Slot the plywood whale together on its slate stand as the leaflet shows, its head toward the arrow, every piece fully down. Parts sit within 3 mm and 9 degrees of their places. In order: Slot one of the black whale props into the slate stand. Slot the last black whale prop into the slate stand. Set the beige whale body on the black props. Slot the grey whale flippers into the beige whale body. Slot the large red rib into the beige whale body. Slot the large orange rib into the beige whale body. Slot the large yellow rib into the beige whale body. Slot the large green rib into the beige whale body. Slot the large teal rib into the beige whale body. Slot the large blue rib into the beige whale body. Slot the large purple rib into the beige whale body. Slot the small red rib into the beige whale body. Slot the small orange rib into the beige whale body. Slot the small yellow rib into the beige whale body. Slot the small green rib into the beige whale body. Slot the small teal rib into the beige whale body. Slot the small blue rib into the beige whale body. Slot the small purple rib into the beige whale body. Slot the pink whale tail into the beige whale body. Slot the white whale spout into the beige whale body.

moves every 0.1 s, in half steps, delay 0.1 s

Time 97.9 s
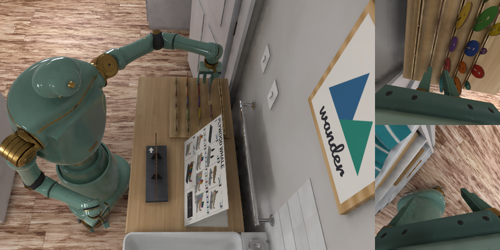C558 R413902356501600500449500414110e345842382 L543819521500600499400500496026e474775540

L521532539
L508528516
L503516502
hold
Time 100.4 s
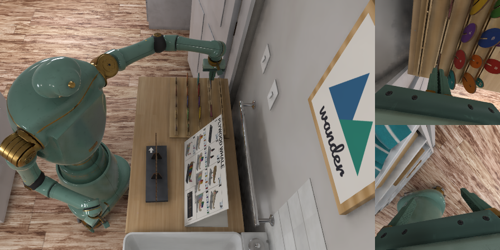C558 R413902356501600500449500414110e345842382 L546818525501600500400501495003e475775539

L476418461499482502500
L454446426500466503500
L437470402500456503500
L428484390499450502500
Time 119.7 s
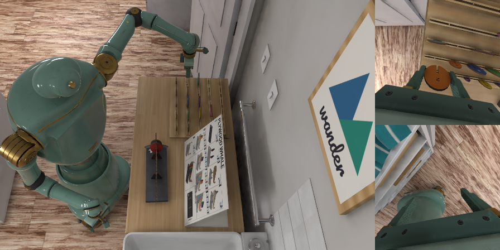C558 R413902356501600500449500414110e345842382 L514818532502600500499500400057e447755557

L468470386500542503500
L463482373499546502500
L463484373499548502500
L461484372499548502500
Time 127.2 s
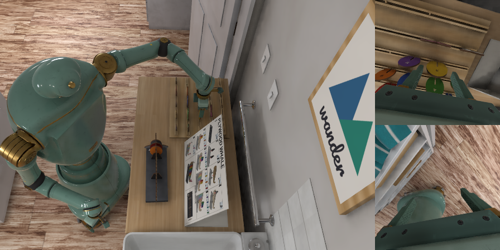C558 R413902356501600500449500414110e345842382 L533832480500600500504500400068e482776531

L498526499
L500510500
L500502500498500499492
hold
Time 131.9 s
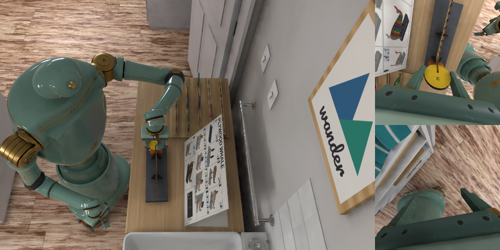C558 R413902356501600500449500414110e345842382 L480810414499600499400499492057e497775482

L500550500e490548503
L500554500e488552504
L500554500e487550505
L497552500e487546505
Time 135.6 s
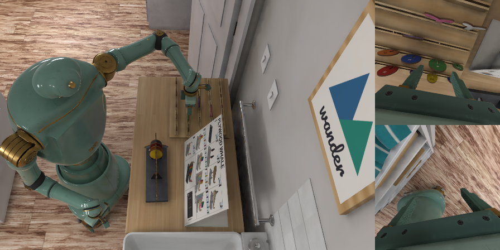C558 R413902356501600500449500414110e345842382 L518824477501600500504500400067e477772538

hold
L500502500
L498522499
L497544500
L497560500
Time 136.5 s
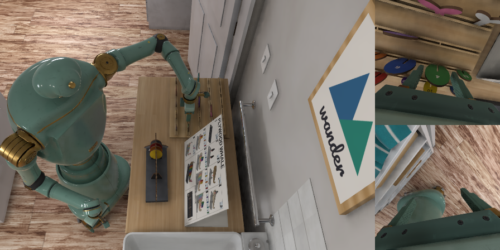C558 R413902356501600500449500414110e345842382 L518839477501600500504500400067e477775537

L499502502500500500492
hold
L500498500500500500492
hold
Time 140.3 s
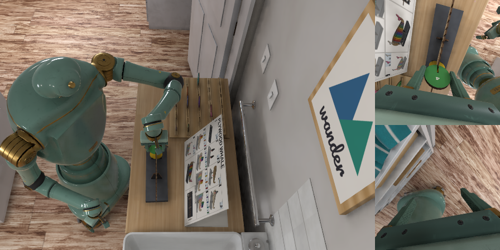C558 R413902356501600500449500414110e345842382 L481812409503600499400503493057e497777477

L500552500e488554504
L500554500
L500552500
L499550502
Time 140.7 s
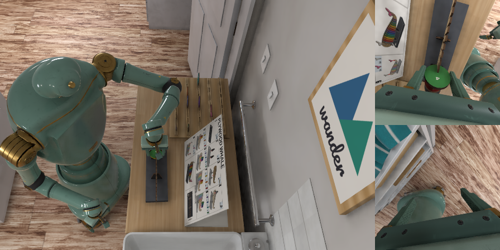C558 R413902356501600500449500414110e345842382 L481823409503600499400503493057e494788478

L500536500
L500524500
hold
hold
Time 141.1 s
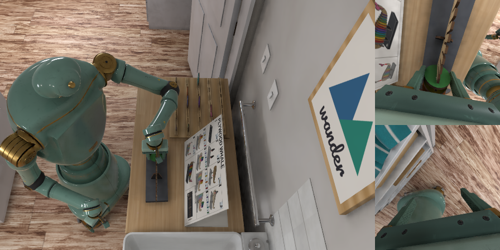C558 R413902356501600500449500414110e345842382 L481831409503600499400503493057e492794479

hold
L499500502500500500514
L499500502500500500510
hold
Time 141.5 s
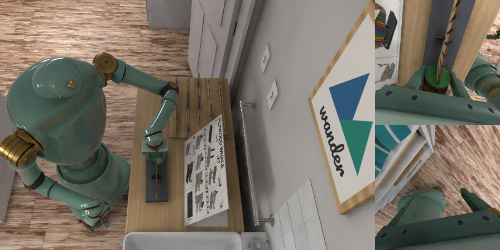C558 R413902356501600500449500414110e345842382 L481832409503600499400503493070e492794479

hold
L498486499
L500464500
L500440503500498500500e518454496
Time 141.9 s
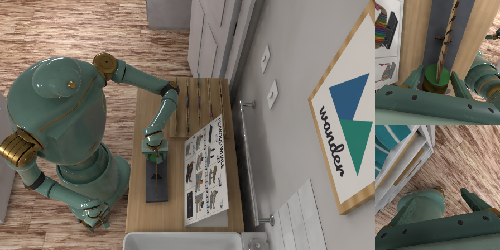C558 R413902356501600500449500414110e345842382 L481830409503600499400503492067e492794479

L504418508e520436499
L512422531502490501500e519434525
L526448570502476501500e512448570
L537478600502466501500e502472604
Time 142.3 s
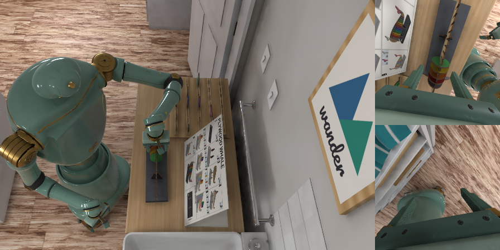C558 R413902355501600500449501414110e345842382 L483815414503600499401503487067e496782480

L542494613499460502500e489486622
L543502619500458503500e476492628
L543506619502460501500e465492622
L544508622502458501500e454490620
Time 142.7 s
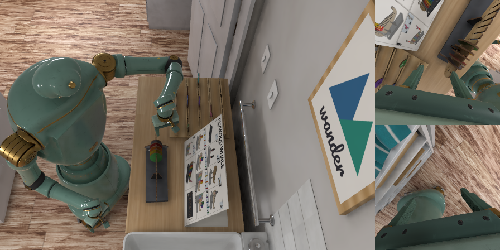C558 R413902356501600500449500414110e345842382 L492814437502600500408502460067e494778504

L543508619502460501500e447488612
L544506617502460501500
L544504617500460500500
L543506619500458500500
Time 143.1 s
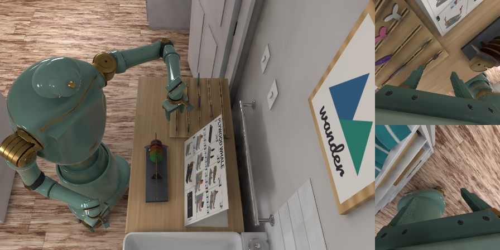C558 R413902356501600500449500414110e345842382 L502815462502600500424501435067e484775528

L543506619502460501500
L546506618502460501500
L546506618501458498500
L544504617501458498500
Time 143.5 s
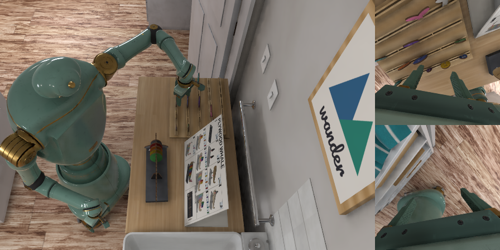C558 R413902356501600500449500414110e345842382 L513817490501600500450501414067e467766547

L543504619500460500500
L543506619500460500500
L546506618501460498500
L546506618501460498500
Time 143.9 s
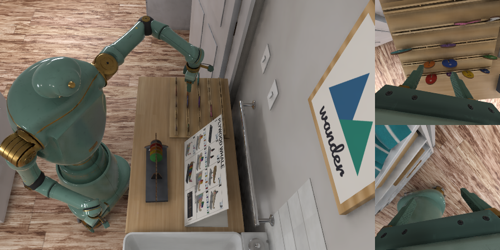C558 R413902356501600500449500414110e345842382 L521818512500600500474500404067e461762551

L544504614501460498500
L537512600501466498500
L525526569501476498500
L516532540501486498500
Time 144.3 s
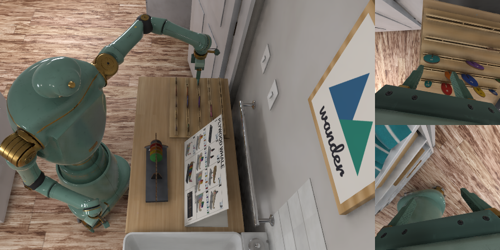C558 R413902356501600500449500414110e345842382 L529820534501600500499500400067e459760552

L507526515
L500516503
L498508499500500500500
hold
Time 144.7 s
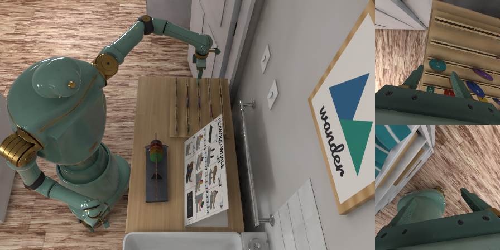C558 R413902356501600500449500414110e345842382 L531825538501600500504500400067e460761552

hold
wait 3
L500498497
hold
hold
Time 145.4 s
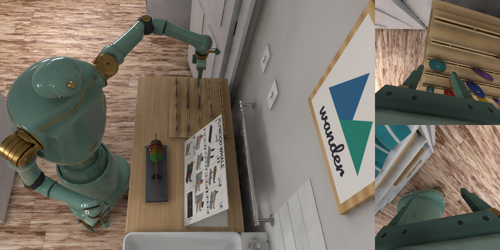C558 R413902356501600500449500414110e345842382 L531825537501600500504500400067e460761552

hold
L500522500
L500546500
L498558499
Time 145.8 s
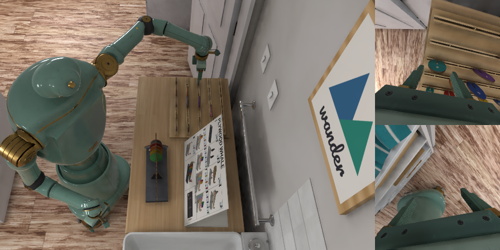C558 R413902356501600500449500414110e345842382 L531828537501600500503500400067e460762552

L497558500
L498542499
L500526500
L500510500
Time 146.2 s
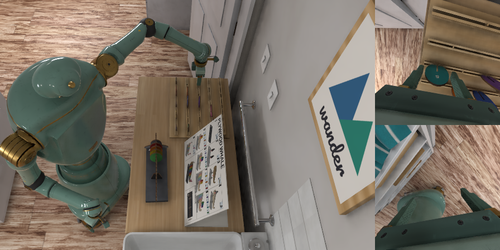C558 R413902356501600500449500414110e345842382 L531839537501600500504500400067e462764550

L499502502500500500492
L499498502
L500498500500500500492
hold
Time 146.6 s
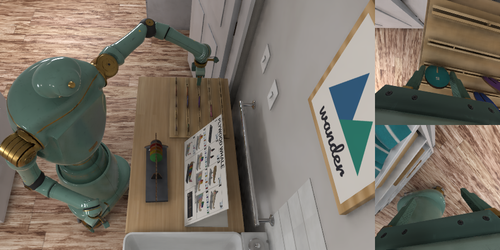C558 R413902356501600500449500414110e345842382 L531839537501600500504500400055e462764550

L500498500500500500492
hold
L498496499
L498474499
L500448500
L500422497
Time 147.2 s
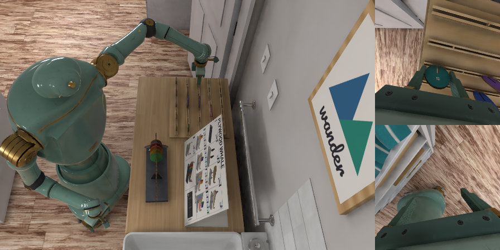C558 R413902356501600500449500414110e345842382 L531836537501600500504500400055e461763551

L497408490500502500500
L485416462502512501500e490494507
L473434427500524503500
L464458399499534502500
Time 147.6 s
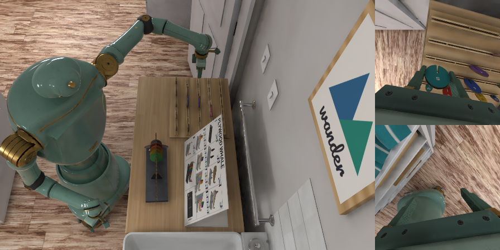C558 R413902356501600500449500414110e345842382 L529819532501600500498500400055e459761552

L456474383499540502500
L453482376499542502500
L453484373499542502500
L453486373499542502500
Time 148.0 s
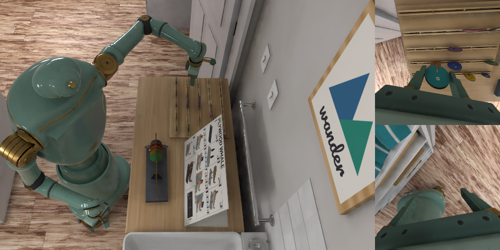C558 R413902356501600500449500414110e345842382 L521814511501600500474501404055e461761551

L453484373499542502500
L451484375499542502500
L451484375499540502500
L453484373499542502500
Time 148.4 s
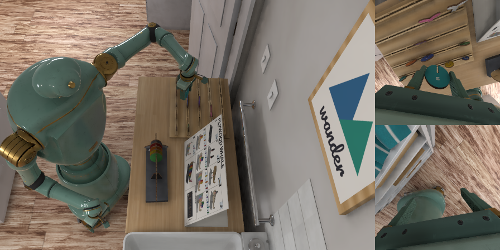C558 R413902356501600500449500414110e345842382 L512810485501600500446501416055e471768544

L453484373500542500500
L453484376500542500500
L453484379500540500500
L453484376499540502500e559492390
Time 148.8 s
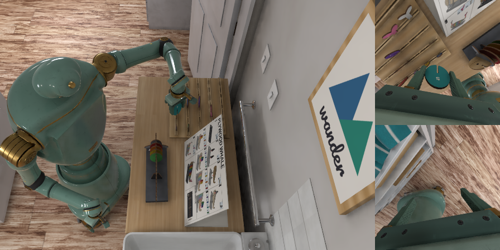C558 R413902356501600500449500414110e345842382 L502807459501600500424501435055e485774526

L453482376499542502500e549480385
L455482377497542500500
L455482377498540499500
L455486377498540499500e517480375
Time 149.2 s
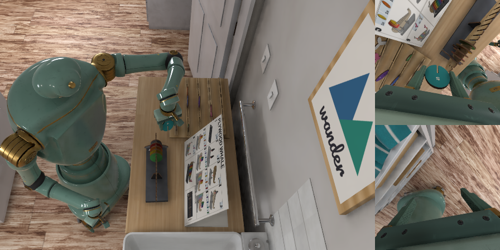C558 R413902356501600500449500414110e345842382 L492804433501600500408501461055e496771502

L456488383497540500500e507486380
L463502403497532500500e498506403
L476518434497522500500e493524434
L487524466497512500500
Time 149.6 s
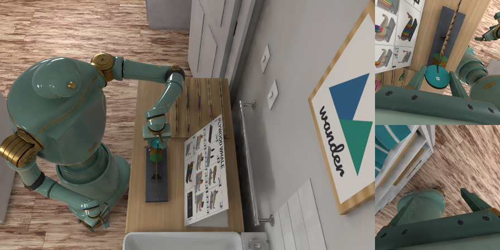C558 R413902355501600500449500414110e345842382 L482802409501600501401501487055e497768477

L495522489
L500514500
hold
hold
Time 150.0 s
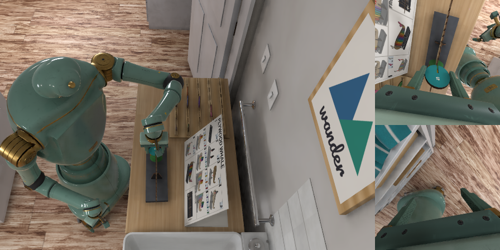C558 R413902356501600500449500414110e345842382 L481806405501600500400501493055e497772472

L500498500
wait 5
L499500502
hold
hold
L499498502
hold
L499500502
L500512500
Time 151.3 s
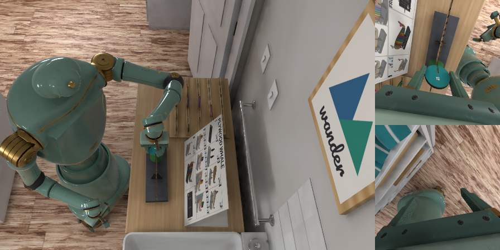C558 R413902356501600500449500414110e345842382 L481806405501600499400501492055e497772473

L500524500500502500500
L499530502
L499534502
L499542502
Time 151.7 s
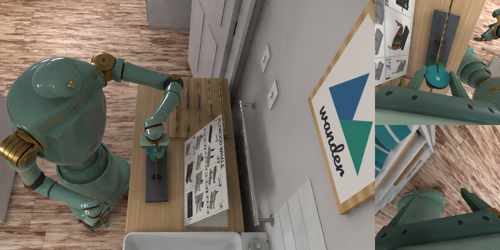C558 R413902356501600500449500414110e345842382 L481810405501600500400501493055e496776473

L500548500e492548501
L500550500500500500500e489552502
L500552500
L499550502
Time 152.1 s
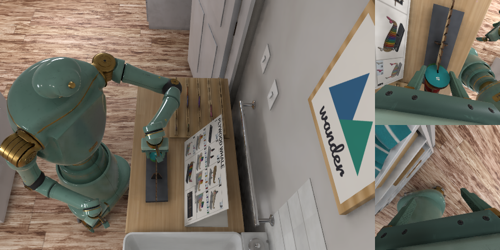C558 R413902356501600500449500414110e345842382 L481820405501600500400501493055e495785474

L499548502499500502500
L500536500
L500522500
hold
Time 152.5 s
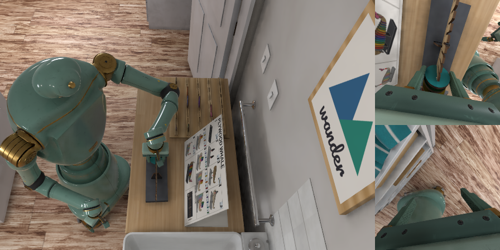C558 R413902356501600500449500414110e345842382 L481830405500600500400500493055e492793475

hold
hold
L500500500500500500515
L500500500500500500510
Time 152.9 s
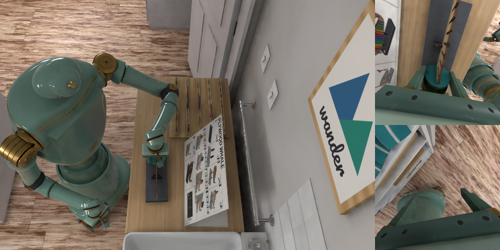C558 R413902356501600500449500414110e345842382 L481831405500600500400500493055e492794475

hold
hold
L499486502
L499464502
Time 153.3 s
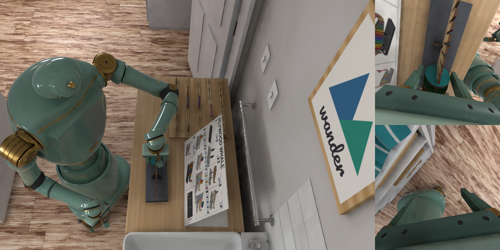C558 R413902356501600500449500414110e345842382 L481831405500600500400500493065e492794475

L500438503500498500500e515452496
L503418510500496500500e519434501
L513424536500484500503e519434528
L527450576502464501500e516450575
